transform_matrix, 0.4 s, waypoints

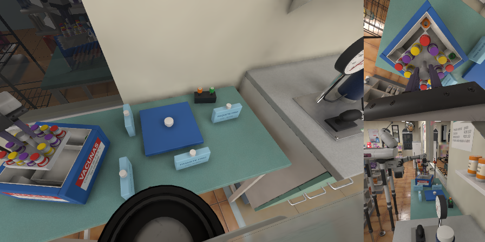R 590 337 221, 0 -1 -100, 65 -76 0, 23. Base. Head -16 52. Camera 243 -20 598, 59 -17 -79, -27 -96 0
matrix: 0.763 0.646 -0.002 0.590 0.646 -0.763 -0.007 0.337 -0.006 0.004 -1.000 0.221; gripper: 0.023
base: 0.000 0.000 0.000
head: -0.275 0.905

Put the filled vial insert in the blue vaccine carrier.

matrix: 0.763 0.646 -0.002 0.591 0.646 -0.763 -0.006 0.337 -0.005 0.003 -1.000 0.216; gripper: 0.010
